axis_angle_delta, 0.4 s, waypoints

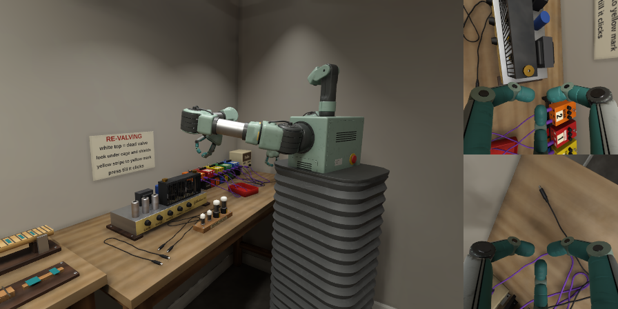R 598 -319 110, 14 -37 -92, -32 86 -40, 20, tips 0 -18 133, 16 9 133, -16 9 133. L 510 315 261, 37 45 -82, 52 63 58, 19, tips 0 18 132, 16 -9 132, -15 -9 132. Base. Camera -562 928 482, 79 -59 -17, -60 -80 1

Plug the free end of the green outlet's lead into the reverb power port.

right position: -2.3 -4.2 -1.2; rotation: 0.13 0.03 -0.99 19.8; gripper: 2.0; thumb: 0.0 0.0 0.0; index: 0.0 0.0 0.0; middle: 0.0 0.0 0.0
left position: 0.0 0.0 0.0; gripper: 2.0; thumb: 0.0 0.0 0.0; index: 0.0 0.0 0.0; middle: 0.0 0.0 0.0
base: 0.0 0.0 0.0
